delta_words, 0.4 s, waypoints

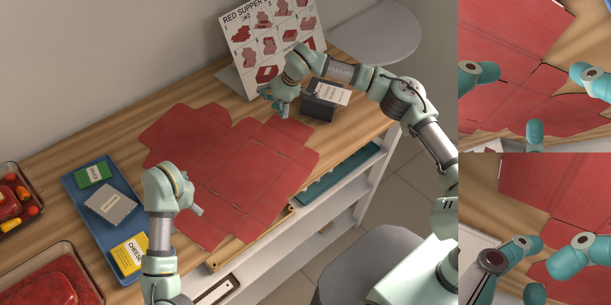R 134 973 971, -22 95 23, -73 -1 -68, 10, tips 0 0 147, 17 10 109, -16 10 109. L -132 971 614, 7 92 39, -91 22 -36, 69, tips 0 43 146, 36 -21 146, -37 -21 147. Base. Camera 1058, -1 78 63, 100 1 0

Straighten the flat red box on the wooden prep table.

R left 8 down 36 away 52 tipaway 3 ccw 1 tipleft 2 open 1i500500501m500500500 L left 22 down 20 away 44 tipaway 10 ccw 31 tipright 9 open 1t500500500i500500500m499500500 B500500500
